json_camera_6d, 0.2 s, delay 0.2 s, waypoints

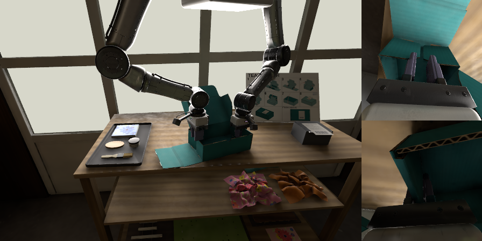R 289 72 875, 2 90 43, -94 17 -31, 9. L 71 66 781, 2 90 43, -35 -39 85, 25. Base. Camera 480, -2 -90 -43
{"right": {"position": [0.289, 0.072, 0.875], "rotation": [0.352, 0.395, -0.849, -0.936, 0.166, -0.310], "gripper": 0.009}, "left": {"position": [0.071, 0.066, 0.781], "rotation": [-0.936, 0.169, -0.309, -0.351, -0.393, 0.850], "gripper": 0.025}, "base": [0.000, 0.000, 0.000]}

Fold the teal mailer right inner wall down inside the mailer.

{"right": {"position": [0.291, 0.086, 0.883], "rotation": [0.351, 0.393, -0.850, -0.936, 0.167, -0.309], "gripper": 0.019}, "left": {"position": [0.069, 0.073, 0.783], "rotation": [-0.936, 0.168, -0.310, -0.352, -0.393, 0.850], "gripper": 0.027}, "base": [0.000, 0.000, -0.001]}
